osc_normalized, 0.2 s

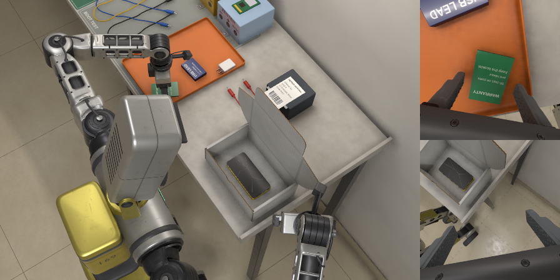R 388 -226 249, 22 36 -91, 84 -54 0, 110. L 312 432 31, -1 0 -100, -37 -93 0, 79. Base. Camera -2 -502 1450, 22 42 -88, 88 -47 0

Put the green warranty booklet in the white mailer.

[0.000, 0.000, 0.000, 0.000, 0.000, 0.000, -1.00, 0.004, 0.003, -0.071, 0.000, 0.000, 0.000, -0.43, 0.000, 0.000, 0.000]
